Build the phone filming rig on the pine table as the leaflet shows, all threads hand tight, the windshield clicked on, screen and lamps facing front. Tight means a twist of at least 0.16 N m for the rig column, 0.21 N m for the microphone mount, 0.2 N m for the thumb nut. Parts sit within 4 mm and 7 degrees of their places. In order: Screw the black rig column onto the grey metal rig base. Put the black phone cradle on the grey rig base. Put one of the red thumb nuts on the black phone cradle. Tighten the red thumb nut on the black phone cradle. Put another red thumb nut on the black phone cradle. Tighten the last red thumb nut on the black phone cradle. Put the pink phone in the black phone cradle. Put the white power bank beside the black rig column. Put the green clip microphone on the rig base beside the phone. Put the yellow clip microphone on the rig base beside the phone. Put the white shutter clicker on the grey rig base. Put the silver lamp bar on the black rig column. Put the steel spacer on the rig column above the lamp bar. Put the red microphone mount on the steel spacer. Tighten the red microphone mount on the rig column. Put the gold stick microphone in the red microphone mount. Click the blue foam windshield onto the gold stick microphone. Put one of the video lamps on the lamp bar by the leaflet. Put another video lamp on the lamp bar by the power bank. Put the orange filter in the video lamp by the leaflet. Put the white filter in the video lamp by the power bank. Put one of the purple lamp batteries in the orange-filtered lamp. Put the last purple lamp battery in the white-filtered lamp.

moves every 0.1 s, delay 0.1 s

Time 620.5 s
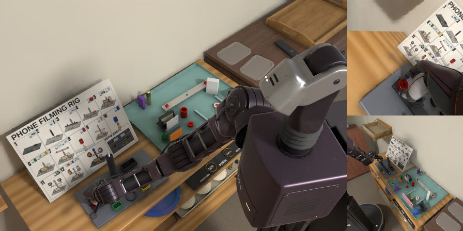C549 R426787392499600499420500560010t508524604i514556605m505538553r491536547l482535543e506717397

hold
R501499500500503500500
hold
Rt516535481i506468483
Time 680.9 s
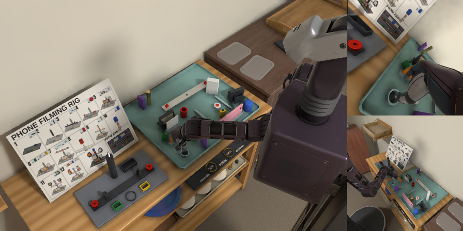C549 R503781452511599498439508578024t512514604i513565605m505536562r492534555l482532550e580724426

hold
R499496499e500496502
R499488499e500488502
R499479499e500480501
R500473499e501476500
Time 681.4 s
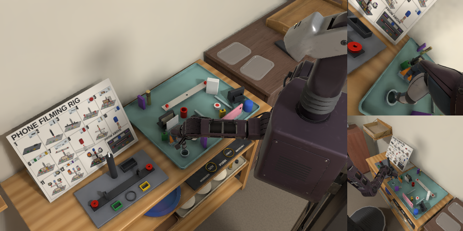C549 R503778452511599498439508578024t512514604i513565605m505536562r492534555l482532550e580722427

R500472499e501476500
R500474499e501477501
R500476499e501478501
R500478499e501478500
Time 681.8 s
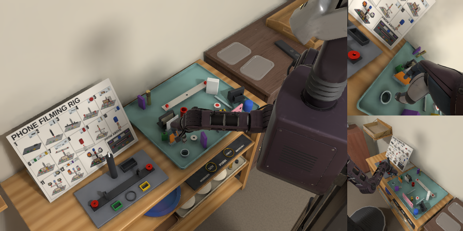C549 R503767452511599498439509578024t512514604i513565605m505536562r492534555l482532550e580713427

R500478499e500478500
R500480499e500478500
R499484499e499478499
hold
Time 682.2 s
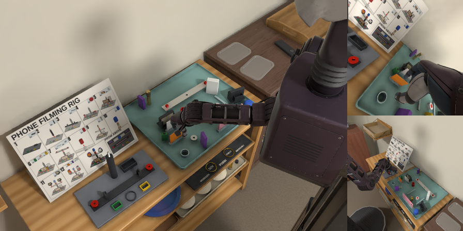C549 R503759452511599498439509578024t512514604i513565605m505536562r492534555l482532550e580704427

hold
hold
hold
hold
